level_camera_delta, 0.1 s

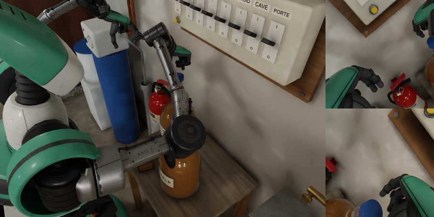R 30 526 784, 8 100 -5, 58 0 81, 46, tips 15 5 124, 15 89 125, 6 43 72, -10 40 62, -22 39 57. L -171 446 888, -1 100 0, -85 -1 -53, 60, tips 15 -9 124, 24 -84 125, 6 -85 125, -10 -40 66, -21 -39 59. Base. Camera 935, -3 67 74, 100 5 0

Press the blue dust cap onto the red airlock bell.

R482481484501500502501t500500500i500500500m500500502r500501502l501499501 L500500500500500500501t500500500i500501500m500500500r500500500l501500500 B500500500
